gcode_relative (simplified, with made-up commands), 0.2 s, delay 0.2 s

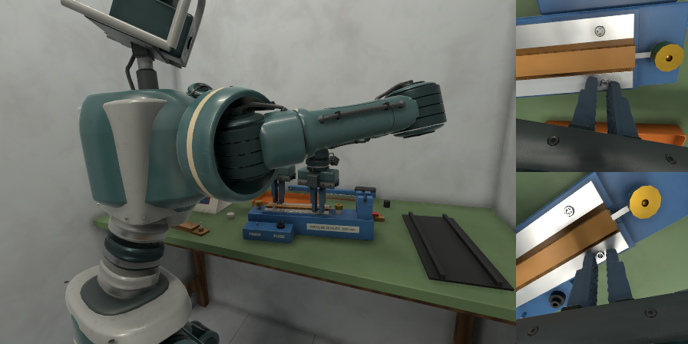R 431 -153 92, 0 0 -100, 11 -99 0, 12. L 432 -4 92, 0 0 -100, -11 99 0, 12. Base. Camera -244 -515 391, 73 64 -23, 65 -76 -6

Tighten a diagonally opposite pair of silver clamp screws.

T1 G91 G1 X1.9 Y-1.5 Z-0.2 A0.0 B0.0 C25.3 S11.5
T2 G91 G1 X-2.8 Y1.6 Z-0.4 A0.4 B-0.2 C25.7 S12.0
